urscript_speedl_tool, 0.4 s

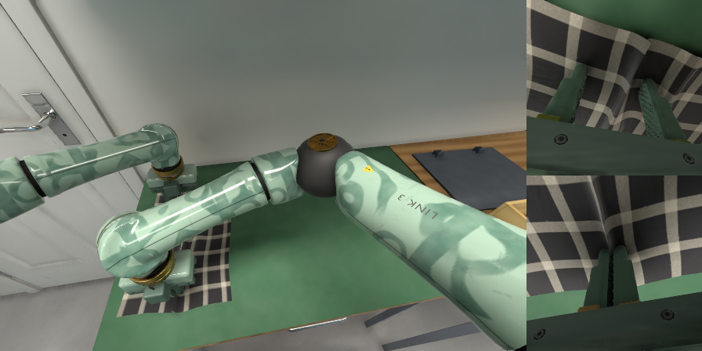R -182 480 133, -1 100 -1, 99 1 17, 2. L -226 478 360, -1 100 0, 98 1 18, 52. Base. Head -10 46. Camera 493, 0 72 70, 100 0 0

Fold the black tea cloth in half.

speedl(in_tool([0.000, 0.000, 0.000, 0.00, 0.00, 0.00]), a=5) # right
rq_move(255) # right
speedl(in_tool([0.001, 0.002, -0.009, 0.00, 0.00, 0.00]), a=5) # left
rq_move(134) # left
set_base([0.000, 0.000, 0.000])
set_head([0.00, 0.00])
